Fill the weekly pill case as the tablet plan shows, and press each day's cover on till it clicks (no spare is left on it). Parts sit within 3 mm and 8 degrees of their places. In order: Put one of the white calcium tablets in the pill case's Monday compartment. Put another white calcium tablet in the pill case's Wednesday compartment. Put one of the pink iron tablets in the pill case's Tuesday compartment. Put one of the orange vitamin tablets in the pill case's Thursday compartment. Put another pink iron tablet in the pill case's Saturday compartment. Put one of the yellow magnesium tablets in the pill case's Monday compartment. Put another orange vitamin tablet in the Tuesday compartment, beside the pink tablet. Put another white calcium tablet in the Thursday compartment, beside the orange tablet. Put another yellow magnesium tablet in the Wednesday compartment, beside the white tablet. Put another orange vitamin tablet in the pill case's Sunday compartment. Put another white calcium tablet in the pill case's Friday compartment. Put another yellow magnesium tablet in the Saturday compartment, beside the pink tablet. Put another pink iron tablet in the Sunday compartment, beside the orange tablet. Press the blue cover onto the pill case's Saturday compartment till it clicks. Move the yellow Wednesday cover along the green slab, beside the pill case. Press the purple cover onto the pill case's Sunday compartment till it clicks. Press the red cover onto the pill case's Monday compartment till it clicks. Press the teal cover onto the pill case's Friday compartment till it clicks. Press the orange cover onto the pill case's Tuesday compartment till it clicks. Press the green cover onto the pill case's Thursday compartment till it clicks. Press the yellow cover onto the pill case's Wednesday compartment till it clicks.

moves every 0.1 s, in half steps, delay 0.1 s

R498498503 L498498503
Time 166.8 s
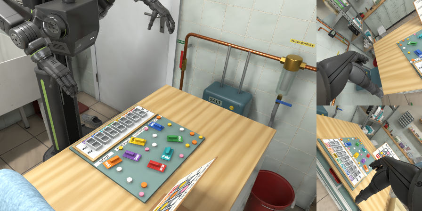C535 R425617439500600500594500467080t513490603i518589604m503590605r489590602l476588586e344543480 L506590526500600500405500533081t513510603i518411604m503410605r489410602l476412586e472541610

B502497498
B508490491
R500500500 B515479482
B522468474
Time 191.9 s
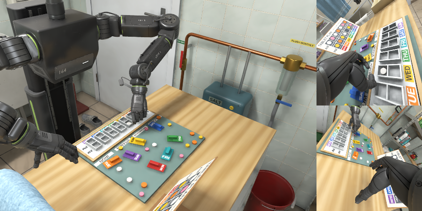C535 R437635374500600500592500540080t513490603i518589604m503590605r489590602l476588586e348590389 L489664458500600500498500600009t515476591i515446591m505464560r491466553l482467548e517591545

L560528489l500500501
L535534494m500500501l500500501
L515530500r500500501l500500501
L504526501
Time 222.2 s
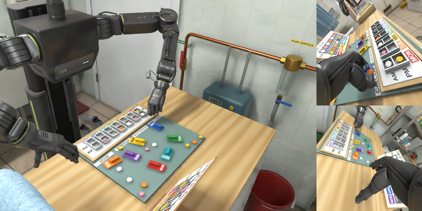C535 R437635374500600500592500540080t513490603i518589604m503590605r489590602l476588586e348590389 L499664471501600500535500593007t514475590i515448592m505463557r491465551l482466546e515589559

L388500512
L411506523
L438514525
L466518517
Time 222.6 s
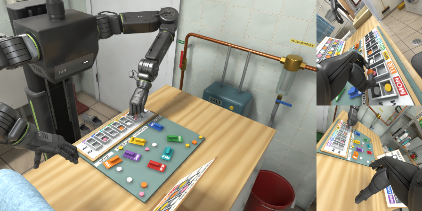C535 R437635374500600500592500540080t513490603i518589604m503590605r489590602l476588586e348590389 L482664472501600500536500593007t514475590i515448592m505463557r491465551l482466546e516589556

L484520509
L494518504
L497516501
L499510502
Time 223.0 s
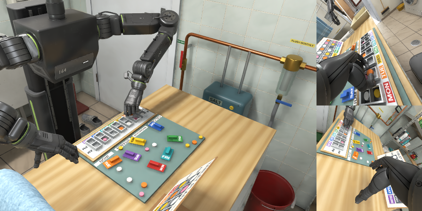C535 R437635374500600500592500540080t513490603i518589604m503590605r489590602l476588586e348590389 L479667473500600500536500593007t514475590i515448592m505463557r491465551l482466546e516592556

hold
hold
hold
hold
hold
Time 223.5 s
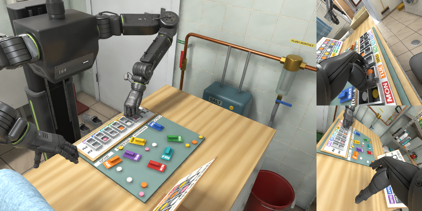C535 R437635374500600500592500540080t513490603i518589604m503590605r489590602l476588586e348590389 L479668473500600500536500593007t514475590i515448592m505463557r491465551l482466546e516593556

hold
L499500504
L498500506
L497500507
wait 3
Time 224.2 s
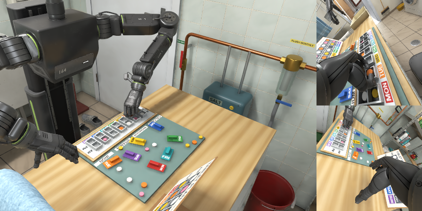C535 R437635374500600500592500540080t513490603i518589604m503590605r489590602l476588586e348590389 L478668474500600500536500593007t514475590i515448592m505463557r491465551l482466546e516593557

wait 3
Lt500499500i500501500
L499500502500498500500t500501500i500501500
Li500499500
L502498501t500502500i500498500
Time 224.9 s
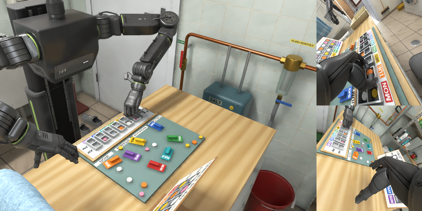C535 R437635374500600500592500540080t513490603i518589604m503590605r489590602l476588586e348590389 L478668474500600500536500593007t514476590i515448591m505463557r491465551l482466546e516593557

L509482488i500497500
L520468471e501464475
L539468440i500498500m500500502r500500502l500500501
L556476412i499498500m500500503
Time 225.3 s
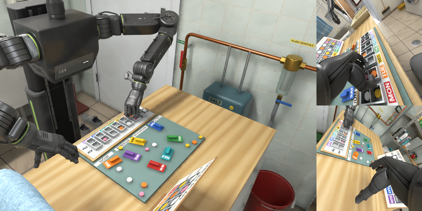C535 R437635374500600500592500540080t513490603i518589604m503590605r489590602l476588586e348590389 L480665471500600500535500594010t514477590i515446591m505463557r491465551l482466546e516589553

L568486393500502500500m500500504l500500501
L573492385r500500502l500500501
L576496384l500500501
L575500386m500500501l500500501
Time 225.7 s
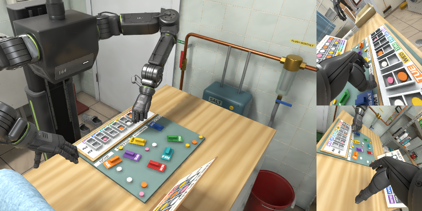C535 R437635374500600500592500540080t513490603i518589604m503590605r489590602l476588586e348590389 L491663454500600501536499593011t514477590i514444592m505463561r492465553l481466548e516589539

L571506390r500500501l501500501e490548410
L564516403e486548415
L548530428r500501501
L530540458l500500501
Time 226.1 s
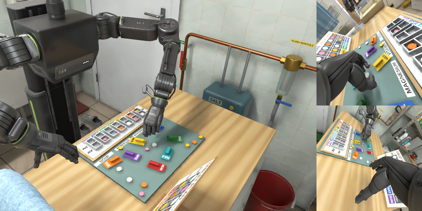C535 R437635374500600500592500540080t513490603i518589604m503590605r489590602l476588586e348590389 L503665436500600501537499593011t514478590i514444592m505463562r492465555l482466549e514596526

L513538484
L506530496
L499522502l500501500
L499518502
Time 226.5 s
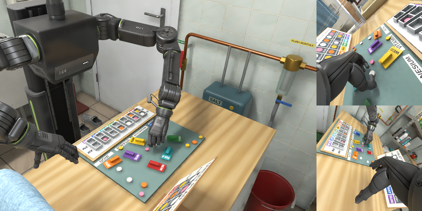C535 R437635374500600500592500540080t513490603i518589604m503590605r489590602l476588586e348590389 L505670432500600500536500593011t514478590i514444592m505463562r492466555l482467550e514601523

hold
hold
hold
hold
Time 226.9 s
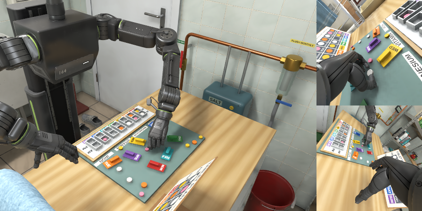C535 R437635374500600500592500540080t513490603i518589604m503590605r489590602l476588586e348590389 L505672432500600500536500593011t514478590i514444592m505463562r492466555l482467550e513602522

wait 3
L500500504t500495500i500505500
L500500504500498500500
Li501505500
hold
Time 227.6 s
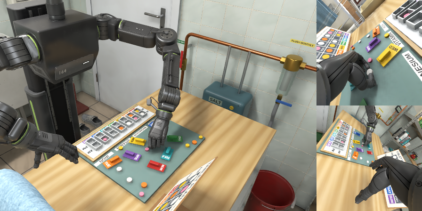C535 R437635374500600500592500540080t513490603i518589604m503590605r489590602l476588586e348590389 L505672433500600500536500593006t514474591i515447592m505463562r492466555l482467550e513601523

Lt500501499i500502499
Lm500500498r500500498l501499499
Lt500499499i500503499m500500497l501499498
L499494502r500500497
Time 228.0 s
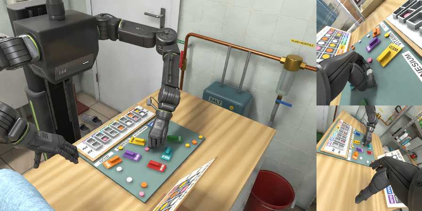C535 R437635374500600500592500540080t513490603i518589604m503590605r489590602l476588586e348590389 L505673433500600500536500593006t514475590i515448591m505463560r492466554l482467549e513601523

L497474503m500500498l500500498
L490452509t501497499m500500498
Re503498499 L460444525i501503499r500499499e506448522
L426450546r500499499e507434531
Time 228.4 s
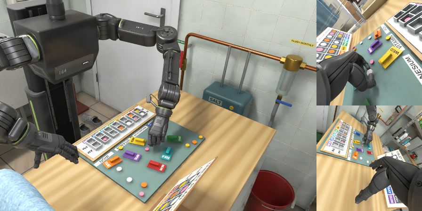C535 R437635374500600500592500540080t513490603i518589604m503590605r489590602l476588586e348590389 L504667433500600500535500593006t515475590i515449592m505463558r492466552l482467547e514597524

L400468562e505428532
L387484569499502502500e499432519
L381494573e497442514
L379500573
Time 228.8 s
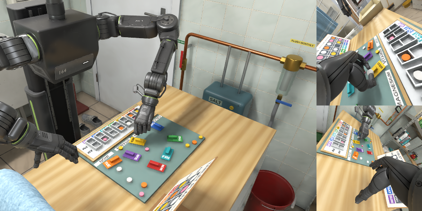C535 R437635374500600500592500540080t513490603i518589604m503590605r489590602l476588586e348590389 L487663443501600500536500593006t515475590i515449592m505463557r492465551l482467547e514585528

L382502572
L392504567
L414508554
L440514539
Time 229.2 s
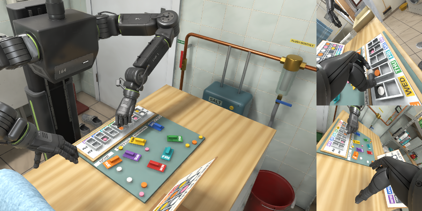C535 R437635374500600500592500540080t513490603i518589604m503590605r489590602l476588586e348590389 L470664454500600500536500593006t515475590i515449592m505463557r492465551l482467547e515587532

L463518522
L483518510
L494516504
L497516503
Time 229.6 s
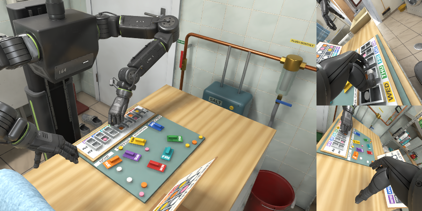C535 R437635374500600500592500540080t513490603i518589604m503590605r489590602l476588586e348590389 L465667456500600500536500593006t515475590i515449592m505463557r492465551l482467547e516591532

hold
L499506504
hold
hold
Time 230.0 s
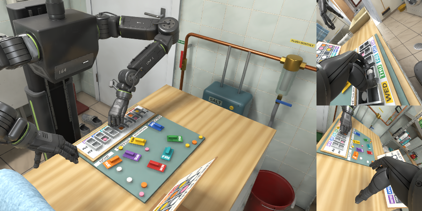C535 R437635374500600500592500540080t513490603i518589604m503590605r489590602l476588586e348590389 L465668456500600500536500593006t515475590i516449592m505463557r492465551l482467547e516593532

hold
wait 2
Lt500499500i500501500
L501500503500498500500t499500500i500501500
Lt500501500i500499500
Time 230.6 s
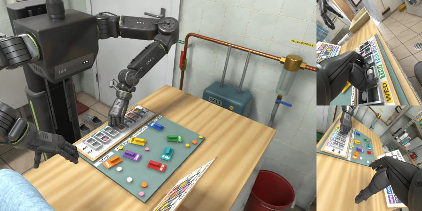C535 R437635374500600500592500540080t513490603i518589604m503590605r489590602l476588586e348590389 L465668456500600500536500593006t515475591i516449592m505463557r492465551l482467547e516593532

L504498501t500502500i500498500
L516482498t500502500i500497500
L538468491t500501500
L572468481i499498500m500500502r500500502l500500501e492430499
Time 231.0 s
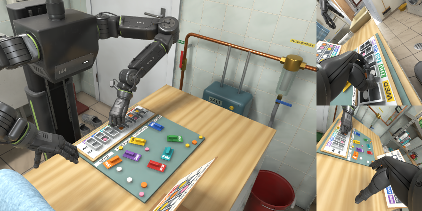C535 R437635374500600500592500540080t513490603i518589604m503590605r489590602l476588586e348590389 L468666455500600500535500593009t515477591i516446592m505463557r492465551l482467547e516590532

L604476470t500499500m500500503r500501502e493444502
L627486462m500500504r500501502l500500501e498476510
L637492457498500499500r500500502l500500501
L641496459m500500502r500500502l500500501
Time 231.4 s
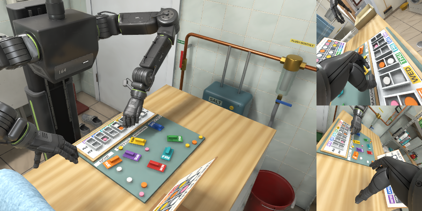C535 R437635374500600500592500540080t513490603i518589604m503590605r489590602l476588586e348590389 L486663450500600500535500594009t515476591i515445592m505464561r492466554l482467548e515584534

L638498460l500500501
L638498462l500500501
L638498462e499558476
L638500460e493554457
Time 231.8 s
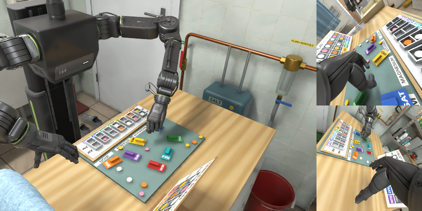C535 R437635374500600500592500540080t513490603i518589604m503590605r489590602l476588586e348590389 L509663443499600500536500593009t515476591i515445592m505464562r492466555l482467549e516594533

L636500459499502497500l501500501e487550439
L631508461e480554425
L618516467e473552410
L584530477
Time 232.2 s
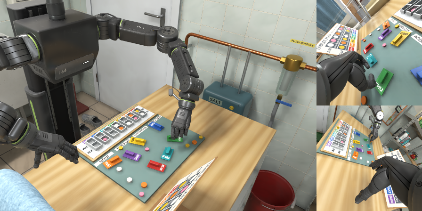C535 R437635374500600500592500540080t513490603i518589604m503590605r489590602l476588586e348590389 L531664436500600500536500593009t515476591i515445592m505464562r492466555l482467550e513602523

L550540487
L521538495
L506530500
L501522503
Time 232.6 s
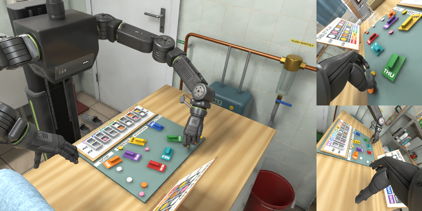C535 R437635374500600500592500540080t513490603i518589604m503590605r489590602l476588586e348590389 L538670434500600500537500593009t515476591i515445592m505464562r492466555l482467550e510608516

L499520504500500500500
hold
hold
hold
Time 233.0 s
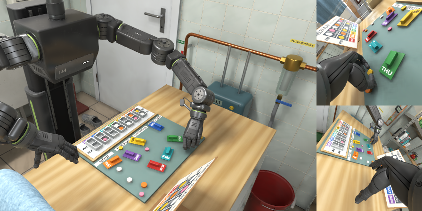C535 R437635374500600500592500540080t513490603i518589604m503590605r489590602l476588586e348590389 L538672434500600500537500593009t515476591i515445592m505464562r492466555l482467550e509610515

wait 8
L499496504500498500500t500495500i501505500
hold
Li500505500
Lt500502500i500501500
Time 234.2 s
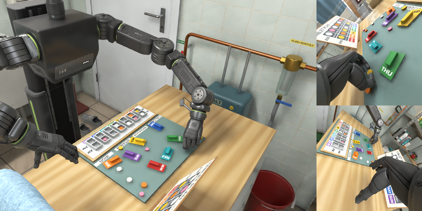C535 R437635374500600500592500540080t513490603i518589604m503590605r489590602l476588586e348590389 L538672434500600500536500593004t515473591i515448592m505464562r492466555l482467550e510609515

Lt500500498i500503498m500500499r500500499l500500499
Lm500500498r500500498l500500498
Lt500498499i500503499m500500497r500500497
L499494504l500500498
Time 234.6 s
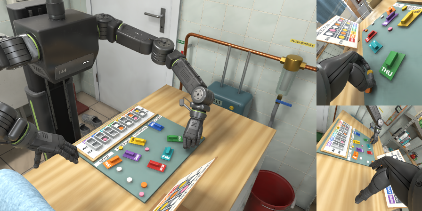C535 R437635374500600500592500540080t513490603i518589604m503590605r489590602l476588586e348590389 L538672434500600500536500593005t514474590i515450591m505464561r492466554l482467549e510609515

L496472505m500500498l500500498
L486450509r500499499
L454444523i501503499m500500498r500499499e527450558
L417454541
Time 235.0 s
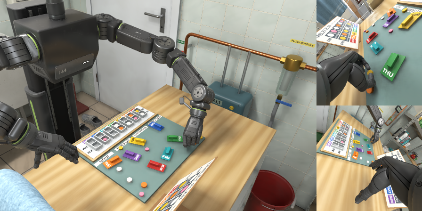C535 R437635374500600500592500540080t513490603i518589604m503590605r489590602l476588586e348590389 L537668434500600500536500593005t514474590i515450592m505464558r492466552l482467546e512605519

L389470557
L373486566
Re505500498 L367494566e513450576
L365498565e507450559
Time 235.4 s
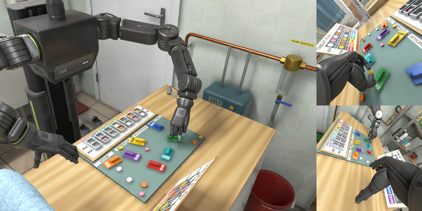C535 R437635374500600500592500540080t513490603i518589604m503590605r489590602l476588586e348590389 L520663442501600500535500594005t514474590i516450592m505464557r492466551l482467546e516596535

L365498565e502446544
L367500566e498446532
L366500568501502503500e496446522
L367500566e498474521
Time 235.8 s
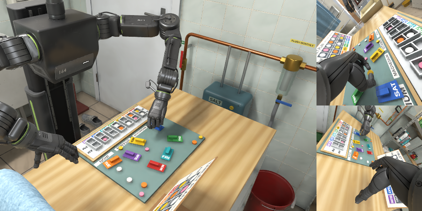C535 R437635374500600500592500540080t513490603i518589604m503590605r489590602l476588586e348590389 L499663452501600500535500594005t514474590i516450592m505464557r492466551l482467546e516587541

L370500563e501500524
L380502558e503524520
L404508546e504528512
L431514533
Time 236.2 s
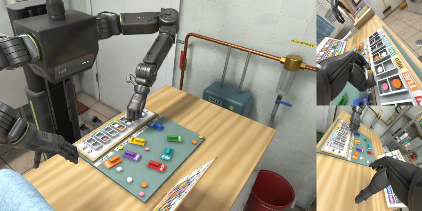C535 R437635374500600500592500540080t513490603i518589604m503590605r489590602l476588586e348591389 L479663462501600500536500593005t514474590i516450592m505464557r492466551l482467546e516588545

L460518521
L480520512
L493518506
L497516503
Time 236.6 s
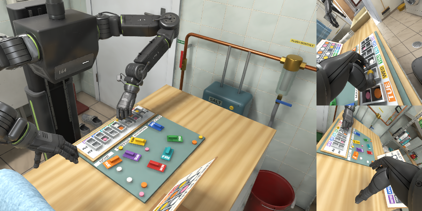C535 R437635374500600500592500540080t513490603i518589604m503590605r489590602l476588586e348590389 L472666465500600500536500593005t514474590i516450592m505464557r492466551l482467546e517592545

hold
L499506502
Lt501497499
hold
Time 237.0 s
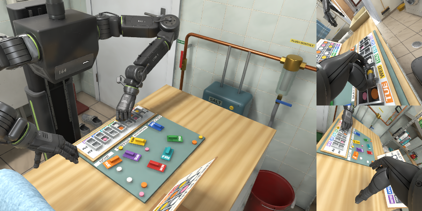C535 R437635374500600500592500540080t513490603i518589604m503590605r489590602l476588586e348590389 L472668465500600500536500593005t514474590i516450592m505464557r492466551l482467546e517593544

hold
hold
hold
hold
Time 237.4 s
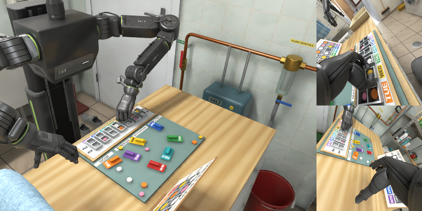C535 R437635374500600500592500540080t513490603i518589604m503590605r489590602l476588586e348590389 L472668465500600500536500593005t515474591i516450592m505464557r492466551l482467546e517593544

hold
L501500503
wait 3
Rm500499500
Ri498500500m500487500r500493501l500499501
Ri497500500m500460488r500468497l501483506
Ri496500500m501454471r501447475l505456499
Ri497500500m502465461r502455458l506448476
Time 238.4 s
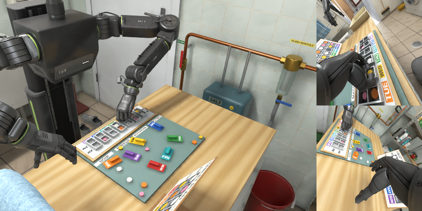C535 R437635374500600500592500540073t513490603i515589604m503561600r490568602l477577590e348590389 L472668465500600500536500593005t515474591i516450592m505464557r492466551l482467546e517593544

Rm502485469r501478462l504465460
Rl501489469
Rl500501486
Rr500500498l500500495
